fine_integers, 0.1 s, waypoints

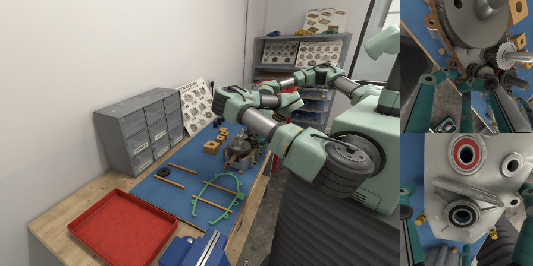R 544 -215 36, 1 -2 -100, -99 -14 0, 142, tips 0 -99 136, 86 49 135, -85 49 136. L 405 -10 85, 38 16 -91, 84 35 42, 20, tips 0 -9 127, 23 -13 148, -16 -9 147. Base. Camera -47 655 567, 72 -51 -47, -60 -80 -6
54374,-21462,3617,23634,-20558,232,14210,0,-9888,13553,8597,4935,13522,-8529,4938,13560,40543,-981,8505,15839,23800,5202,2016,0,-924,12708,2328,-1339,14753,-1578,-894,14737,0,0,0

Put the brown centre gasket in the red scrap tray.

54371,-21460,3623,23634,-20558,233,14205,0,-9887,13558,8571,4908,13544,-8506,4916,13580,40572,-963,8494,15846,23806,5188,1712,0,-717,12912,2435,-1356,14688,-1262,-786,14646,42,-29,-3
